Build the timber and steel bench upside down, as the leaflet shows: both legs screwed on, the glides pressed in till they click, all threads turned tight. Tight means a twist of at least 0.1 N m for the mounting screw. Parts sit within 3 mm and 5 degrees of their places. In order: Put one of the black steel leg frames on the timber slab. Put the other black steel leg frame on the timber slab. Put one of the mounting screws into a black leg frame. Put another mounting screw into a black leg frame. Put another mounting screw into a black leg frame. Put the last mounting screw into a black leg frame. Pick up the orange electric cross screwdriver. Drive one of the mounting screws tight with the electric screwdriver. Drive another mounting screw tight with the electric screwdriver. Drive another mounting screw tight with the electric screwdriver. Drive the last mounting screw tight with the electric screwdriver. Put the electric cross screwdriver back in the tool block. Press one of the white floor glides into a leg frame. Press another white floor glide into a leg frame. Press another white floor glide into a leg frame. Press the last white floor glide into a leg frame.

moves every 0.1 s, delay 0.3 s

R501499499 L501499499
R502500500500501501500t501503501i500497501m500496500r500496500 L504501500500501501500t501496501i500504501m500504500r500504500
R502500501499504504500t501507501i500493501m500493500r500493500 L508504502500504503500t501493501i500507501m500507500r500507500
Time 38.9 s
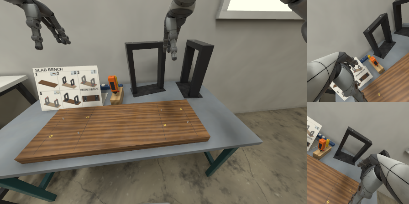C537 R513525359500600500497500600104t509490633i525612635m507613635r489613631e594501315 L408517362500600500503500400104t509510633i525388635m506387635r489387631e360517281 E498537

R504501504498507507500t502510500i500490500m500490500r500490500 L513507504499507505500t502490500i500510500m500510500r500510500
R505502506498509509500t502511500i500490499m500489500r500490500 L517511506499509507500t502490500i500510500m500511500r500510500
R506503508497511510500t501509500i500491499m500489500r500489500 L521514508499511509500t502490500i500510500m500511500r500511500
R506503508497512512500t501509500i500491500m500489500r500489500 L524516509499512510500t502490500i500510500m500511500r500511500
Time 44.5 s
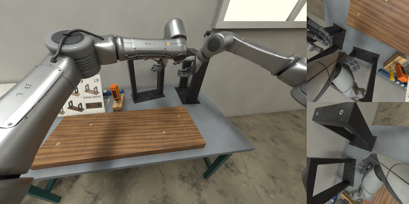C537 R535556408416533544550579535062t512512634i525590635m506590635r489591631e619538313 L493551407423531555446423467062t512488634i525410635m506410635r489410631e444519330 E498537

R499478499e498479502 L499478499e503480501
R499476499e498479502 L498477498e502480500
R499478499e498481502 L498478498e502482500
R499480499e498483502 L499480499e503484501
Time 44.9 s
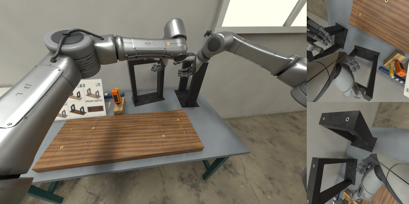C537 R535556408416533544550579535062t512512634i525590635m506590635r489591631e619538313 L493551407423531555445423467062t512488634i525410635m506410635r489410631e444519330 E498537

R499482499e499483502 L499482499e503484502
R499486498e499485502 L499486499e502485502
R499491498e499491502 L499491498e502491501
hold
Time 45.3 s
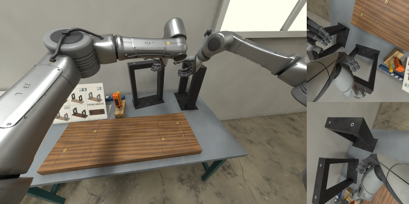C537 R536556408416533544550579535062t512512634i525590635m506590635r489591631e619538313 L493551407423531555445423467062t512488634i525410635m506410635r489410631e444519330 E498537

hold
hold
hold
hold
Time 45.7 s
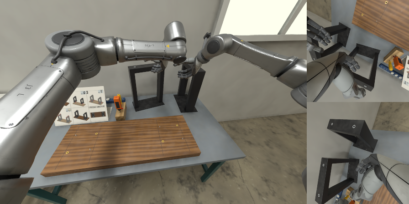C537 R536558408416533544550579535062t512512634i525590635m506590635r489591631e619540313 L493553407423531555446423467062t512488634i525410635m506410635r489410631e444521330 E498537

B502501501
B511505505
R498499500 B522512510
B532517514
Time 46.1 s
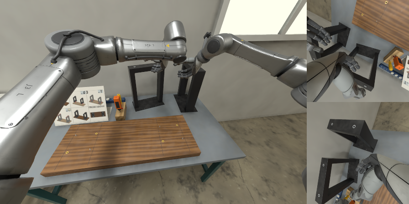C537 R536557408416533544550579535062t512512634i525590635m506590635r489591631e619540313 L493552407423531555446423467062t512488634i525410635m506410635r489410631e444521330 E498537

B537519517
B537519517
B531517514
B522512510
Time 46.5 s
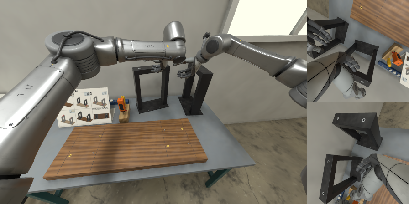C537 R535558408416533543550579535062t512512634i525590635m506590635r489591631e619540314 L492553408423532555445423467062t512488634i525410635m506410635r489410631e444521330 E498537

hold
hold
hold
hold
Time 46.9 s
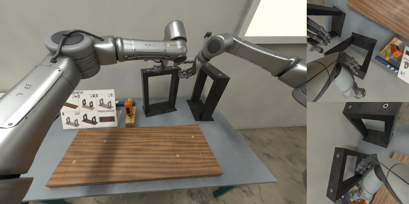C538 R536558407416533544550579535062t512512634i525590635m506590635r489591631e621540311 L493553406423532555445423468062t512488634i525410635m506410635r489410631e445520328 E498537

hold
hold
hold
hold
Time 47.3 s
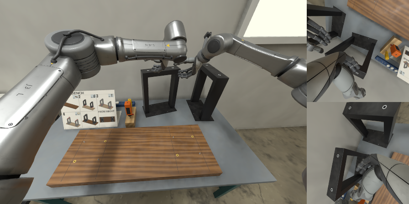C537 R535558408416533544550579535062t512512634i525590635m506590635r489591631e619540313 L493552407423531555446423467062t512488634i525410635m506410635r489410631e444521330 E498537

hold
hold
R498502501499502502500 L501503500499502502500
R498505503499504504500 L503507501499504505500
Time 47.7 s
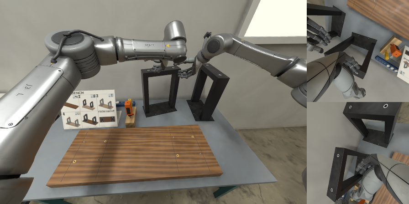C537 R536557408416533544550579535062t512512634i525590635m506590635r489591631e619540313 L493552407423531555446423467062t512488634i525410635m506410635r489410631e444521330 E498537

R499507506498506506500 L505510502499507508500
R500509508497507508500 L507511502498509510500
R500511510497508509500 L507513502498511511500
R501512512497510510500 L506514502498513512500
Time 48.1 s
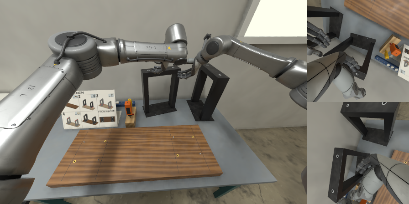C537 R535559410417529547547582531062t512512634i525590635m506590635r489591631e619542314 L494555408424527559449419471062t512488634i525410635m506410635r489410631e446522330 E498537

R501512512497511511500 L505515502497514513500
R500512512497511512500 L504515502497513513500
R501512511496511512500 L504514503498513512500
R502512511496512512500 L504514503498514512500
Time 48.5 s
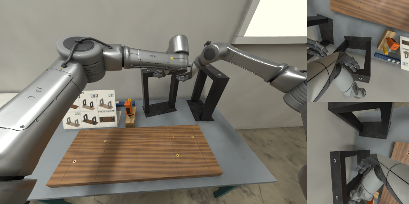C537 R536564415421520558538590521062t512512634i525590635m506590635r489591631e618546315 L498561410432516572461410483062t512488634i525410635m506410635r489410631e448525331 E498537

R501512512496512512500 L504514503498514512500
R500512511496512511500 L503515504498513512500
R501511511497512511500 L503516505498513512500
R501511510497512512500 L502516506497513512500
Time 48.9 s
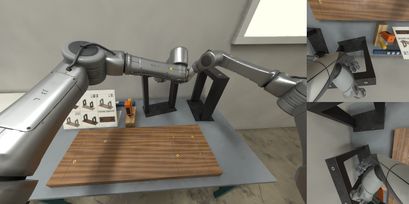C537 R537570422429510570523597510062t512512634i525590635m506590635r489591631e617551316 L501567413445507583476403492062t512488634i525410635m506410635r489410631e448527332 E498537

R500511508497511511500 L502514506498512511500
R500508506497509509500 L502512506498510509500
R499505504498507506500 L501508504499507506500
R499503502499505504500 L500505502499505504500
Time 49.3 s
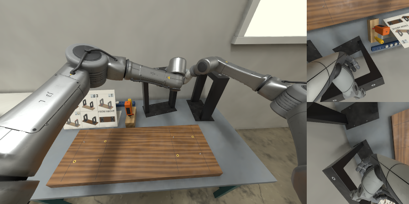C537 R539575427441502581507600503062t512512634i525590635m506590635r489591631e616555318 L503574416461502592493400499062t512488634i525410635m506410635r489410631e448530332 E498537

L499503500
R499500499500501501500
R499499499 L499499499
hold
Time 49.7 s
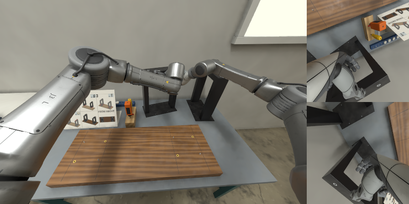C537 R539577429447500585501600500062t512512634i525590635m506590635r489591631e615556318 L504577418469501595500400501062t512488634i525410635m506410635r489410631e448531333 E498537

R498498500 L499499500
R496498505 L497499505501500500500
R493498511499500499500 L494499512e506502500
R490499519 L492499520e506505500
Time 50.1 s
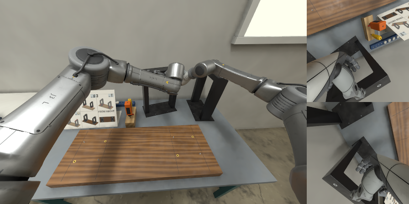C537 R539577429447500585500600500062t512512634i525590635m506590635r489591631e615556319 L504577418468501595499400501062t512488634i525410635m506410635r489410631e448532333 E498537

R487499524 L490498525
R486499526 L490498527
R487498525 L490498527
R489498521 L491498522
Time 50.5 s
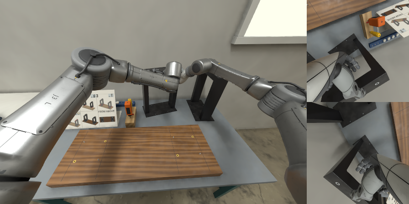C537 R535577437447501585501600499062t512512634i525590635m506590635r489591631e607557324 L501577426468500595500400500062t512488634i525410635m506410635r489410631e450533333 E498537

R491498516 L493498517
R493498510 L494498511
R495498506 L496499506
L498499502
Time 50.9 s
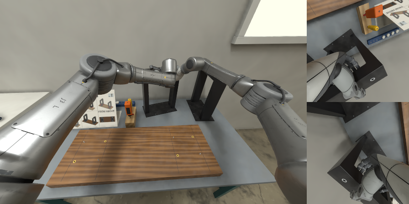C537 R531577447447501585501600499062t512512634i525590635m506590635r489591631e597559330 L498576437468500595500400500062t512488634i525410635m506410635r489410631e453537333 E498537

hold
R499499499
hold
hold
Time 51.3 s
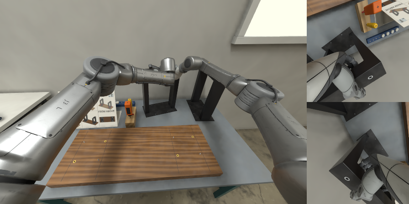C537 R530577449447501585501600499062t512512634i525590635m506590635r489591631e594559331 L498577439468500595500400500062t512488634i525410635m506410635r489410631e454538333 E498537

Rt500502500i500498500m500498500r500498500 Lt500498500i500502500m500502500r500502500
Rt501505500i500495500m500495500r500495500 Lt501495500i500506500m500505500r500505500
R499498498r500495500 Lm500505500r500505500
Rt501505500i500495500m500495500r500495500 Lt501496500i500505500m500505500r500505500
Rt501504500i500495500m500495500r500495500 Lt501496500i500504500m500505500r500505500
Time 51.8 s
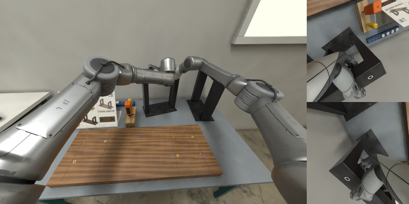C537 R530577449447501585501600499060t512513634i525589635m506589635r489589631e594559331 L498577439468500595500400500060t512487634i525411635m506411635r489411631e454538333 E498537

Rt501504500i500495500m500495500r500495500 Li500505500m500505500r500505500
Rt501504500i500495500m500495500r500495500 Lt501496500m500505500r500505500
Rt501504500i500495500m500495500r500495500 Lt501496500i500504500m500505500r500505500
Rt501504500i500495500m500495500r500495500 Li500504500m500505500r500505500
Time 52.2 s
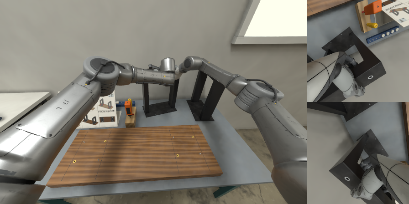C537 R530577449447501585501600499047t513519634i525582635m506582635r489583631e594559331 L498576439468500595500400500048t513482634i525418635m506418635r489417631e454538333 E498537

Rt501504500i500495500m500495500r500495500 Lt501496500m500500499r500505500
Rt501504500i500500499m501500500r500495500 Li500499500m500499499r500499500
Rt500499500i500499500m500499500r500499500 Lt501496500m500499500r500499500
Rt501515497i499491498m500495498r500497499 Lt501496500
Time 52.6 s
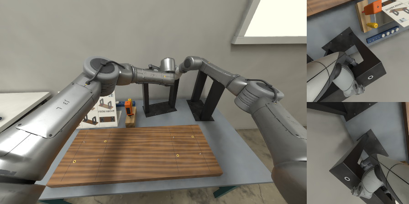C538 R530577449447501585501600499037t514523634i525577636m506577635r489577631e594559331 L498577439468500595500400500039t514477634i525422635m506422636r489423632e454538333 E498537

Rt503530491i498481496m499490497r500495498 Lm500499500
Rt504540484i498475492m499487495r500493498 Lt500501500m500501500
Rt504539484 Lt501486497i499508499m500505499r500503499
Rt504539484i498475491m500486495 Lt503470490i499517496m500510497r500505499
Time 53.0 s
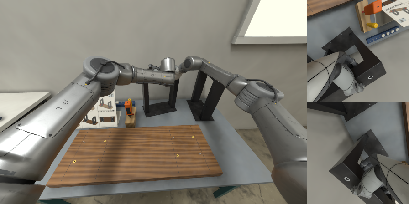C538 R530577449447501585501600499034t515526634i525575635m507576635r489576632e594559331 L498576439468500595500400500037t515474634i525421635m506421635r489421632e454538333 E498537

Rt504539484 Lt504460484i498522494m500513496r500507498
Rt504539484 Lt504462484
R499496498t504539484 L498497498t504461483i498522493m500513496
R499493498t504539484 L499495498t504461483
R499490498t504539484 L499491498t504462484
R499486498t504538484 L498488498t504462484i498523493
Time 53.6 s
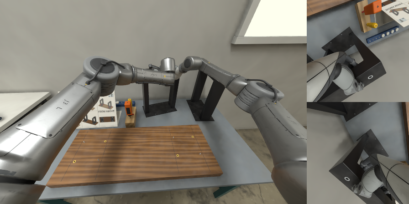C538 R530577449447501585501600499032t515527634i525575635m507575635r489575631e594559331 L498576439468500595500400500032t515471634i524423635m507422635r489422631e454538333 E498537

R499481498t503537485i497473491m499485495 L498483498501500500500t504464484m499515495
R499475497t503536485m499483495 L498477497t503465485i498526493
R499468495t504537484i497472491m499484495r500493498 L498471495t504465484i498526493m499516495r500506499
R499464493t504536485 L498467493t504466485i498527493
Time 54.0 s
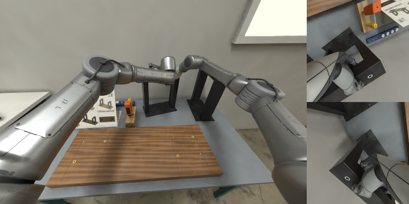C538 R530576448447502585501600498032t515529633i526577636m507577636r489578632e594557330 L498575438469501595500400501032t516468633i525420635m507420635r489420631e454536331 E498537

R499463493t504536485r500493498 L498465493t504467484
R498466495t504535485 L497468495t503468485r500507498
R499471496t504534485r500493498 L497473496t503468485
R499477496t504534485 L498479495t503468485
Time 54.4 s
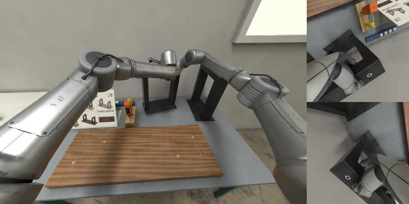C538 R530567448447502585502600499031t516532633i526579636m507580636r489581632e594551329 L498567438469501595500400501031t516465633i525417636m507417636r489417632e454531330 E498537

R499481497t503534485 L498482495t503468485r500506499e509499499
R499484496t503534485 L498485495t503468485e508500499
R499488495t503534485m499481494r499493499 Lt503468485e507503500
Rt503534485 Lt503468485
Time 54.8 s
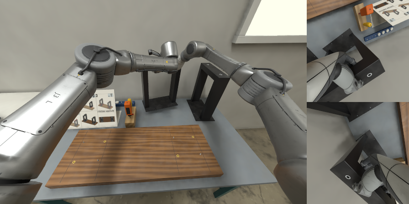C538 R530559448447502585501600498032t516532633i526580636m507580636r489581632e592547329 L498558438468501595500400501032t516464632i525417636m507417636r489416631e455528329 E498537

Rt503533485 L498494495t503468485
Rt503533485 Lt503468485
Rt503534485 L498493495t503468485
R499489495t503533485 L497491494t503468485
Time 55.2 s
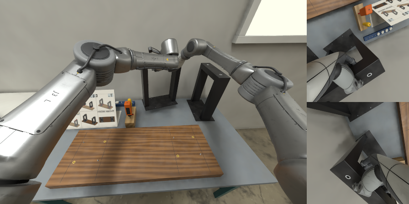C538 R530557448447502585501600498032t516533633i526580636m507581636r489582632e592547329 L498557438468501595500400501032t516464632i525417636m507416636r489416631e455527328 E498537

R499485495t503533485e493496503 L497486494t503468485e506498500
R499479495t503533485e493490503 L498480494t503469485e507493500
R499474494t503533485e493486503 L498475494t503469485e507489501
R499470494t503533485e492483503 L498472494t503469485e507486501
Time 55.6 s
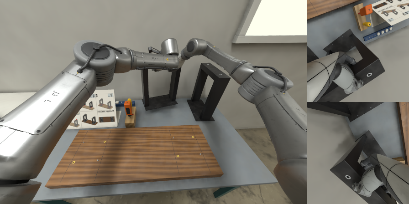C538 R530557448447502585501600498032t516533633i526580636m507581636r489582632e592546329 L498557438468501595500400501031t516464632i525416636m507416636r489416631e455526328 E498537

R499467495t503533485e491480504 L497468495t503469485e507483500
R499467495t503533485e491480504 L498468495t503469485e508484500
R499468495t503533485e491481504 L498469495t503469485e508485500
R499470495t503533485e492481504 L498471494t503469485e507485501
